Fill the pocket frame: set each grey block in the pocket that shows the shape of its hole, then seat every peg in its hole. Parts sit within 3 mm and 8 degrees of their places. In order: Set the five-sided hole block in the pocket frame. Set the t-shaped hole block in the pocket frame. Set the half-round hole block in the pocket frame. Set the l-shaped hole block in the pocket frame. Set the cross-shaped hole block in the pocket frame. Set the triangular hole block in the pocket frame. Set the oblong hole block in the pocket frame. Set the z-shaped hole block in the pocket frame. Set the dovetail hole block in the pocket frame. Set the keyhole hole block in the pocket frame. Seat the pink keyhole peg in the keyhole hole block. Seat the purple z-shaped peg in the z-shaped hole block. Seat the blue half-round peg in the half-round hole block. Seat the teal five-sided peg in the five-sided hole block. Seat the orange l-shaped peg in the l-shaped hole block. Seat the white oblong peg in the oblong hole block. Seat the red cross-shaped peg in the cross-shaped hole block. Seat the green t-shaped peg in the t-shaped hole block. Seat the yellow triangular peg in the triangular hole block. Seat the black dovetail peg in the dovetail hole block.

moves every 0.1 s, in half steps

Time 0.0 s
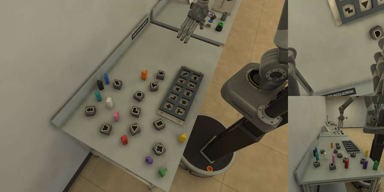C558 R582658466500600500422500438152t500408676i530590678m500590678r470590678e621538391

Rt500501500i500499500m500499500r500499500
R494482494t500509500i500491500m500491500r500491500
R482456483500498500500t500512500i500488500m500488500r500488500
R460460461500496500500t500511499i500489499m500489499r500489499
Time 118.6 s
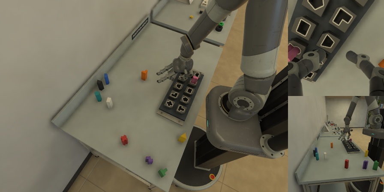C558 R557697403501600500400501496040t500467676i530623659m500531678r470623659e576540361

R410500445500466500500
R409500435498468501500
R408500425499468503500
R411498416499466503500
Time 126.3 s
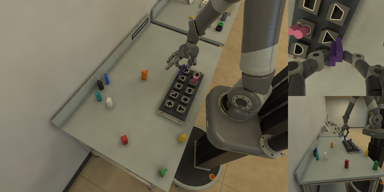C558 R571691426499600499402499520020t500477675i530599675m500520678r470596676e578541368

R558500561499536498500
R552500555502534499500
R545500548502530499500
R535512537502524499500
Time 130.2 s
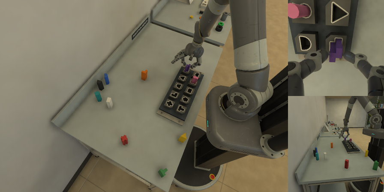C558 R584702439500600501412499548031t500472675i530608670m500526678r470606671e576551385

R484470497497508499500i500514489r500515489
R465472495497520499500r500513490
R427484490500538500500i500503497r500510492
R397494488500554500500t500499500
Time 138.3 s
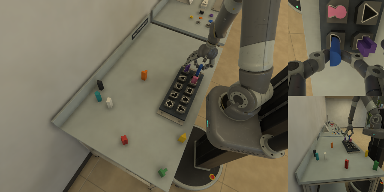C558 R602698430501600500413500549016t500479675i530595676m500518677r470594676e583546380

R501510496
R500510500
R500510500
R500510500
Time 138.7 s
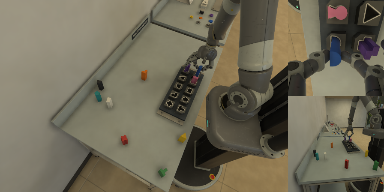C558 R602700430501600500413501549016t500479675i530595676m500518677r470594676e583547381

R499512498
R500512500
R500510500
R500510500
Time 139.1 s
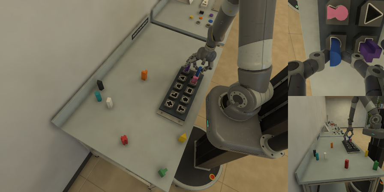C558 R601703430501600500413501549016t500479675i530595676m500518677r470594676e583548383

R502510499
R500510500
R500510500
R500510500
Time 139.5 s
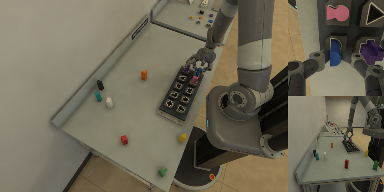C558 R602705430501600500413501549016t500479675i530595676m500518677r470594676e583549386

R500510500
R500510500
hold
R499502498
R500500500
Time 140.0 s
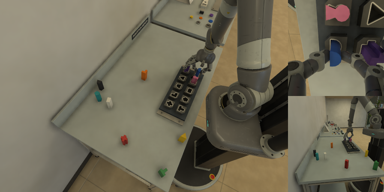C558 R602707430501600500413501549016t500479675i530595676m500518677r470594676e583550387

R500500500
hold
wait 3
Rt500507498m500490497
R500498500t500501500m500499500
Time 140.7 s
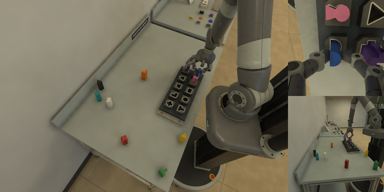C558 R602707430501600500413501549016t500479675i530595676m500518678r470594676e583550387

Rt500498500m500501500
R500498500t500497500m500502500
R500496500t500496499m500503499
R500494500t500495500i500509496m500506500r500509496
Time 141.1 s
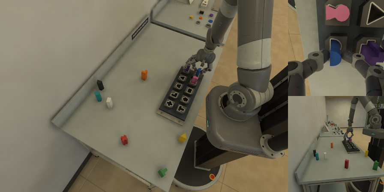C558 R602706430501600500413501549022t500476675i530595676m500521678r470594676e583550386

R499490498i500519490r500519490
R499484498i500520489r500520489
R500476500i500516490r500518488
R498470501500502500500i500509493r500513490
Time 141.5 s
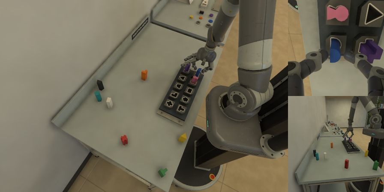C558 R602702430501600501413501549030t500472675i530615665m500526678r470615665e583548383

R484470497498506501500i500506495r500509492
R463472495498508501500i500507494r500506495
R428482492497516503500i500506495
R399494489496526508500
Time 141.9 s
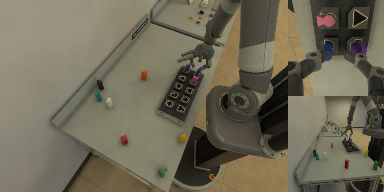C558 R593697429499600499417500556031t500472675i530623659m500526678r470625657e579545377

R384500486496530508500
R379502483496530508500
R379500483497528509500
R379500483497528511500
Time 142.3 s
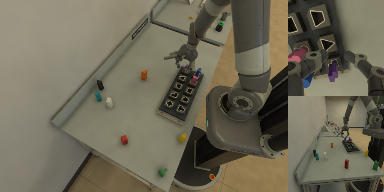C558 R566697425493600497432497574031t500472675i530625657m500526678r470625657e570546372

R381500484497530511500e458508476
R379500485499530511500
R379500483499530511500
R379500483501530510500
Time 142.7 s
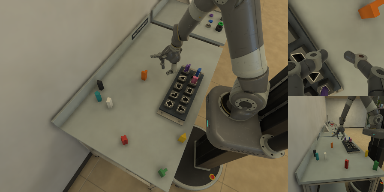C558 R539697422486599499452494587031t500472675i530625657m500526678r470625657e560549366

R379500483502528512500
R379500483502528512500
R381500482501530510500
R379500483503530509500
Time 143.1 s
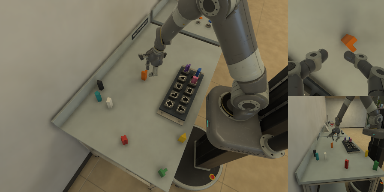C558 R512697418479598503474491596031t500472675i530625657m500526678r470625657e550552358

R379500483504530511500e450526456
R379500483504530511500
R379502483506528511500
R379504483506530511500
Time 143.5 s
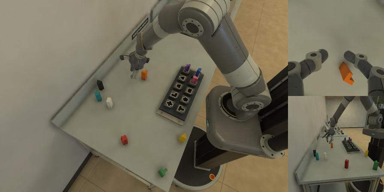C558 R485697415474596511497488599031t500472675i530625657m500526678r470625657e538560348

R379508483505530509500
R379510483507530508500
R377512484508530510500
R379512483508528510500
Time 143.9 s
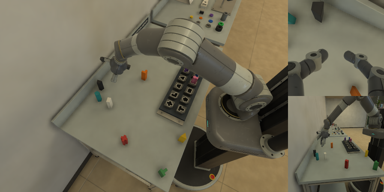C558 R458699411472594521521485597031t500472675i530625657m500526678r470625657e524574334

R389512484509526508500
R403512488508524506500
R432508491506516504500
R461504496504508505500
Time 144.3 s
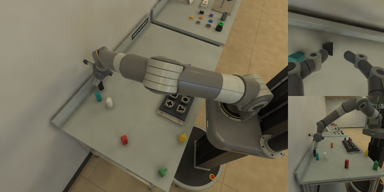C558 R437702407474592529538482591031t500472675i530625657m500526678r470625657e515593323

R484500501503504503500
hold
hold
hold
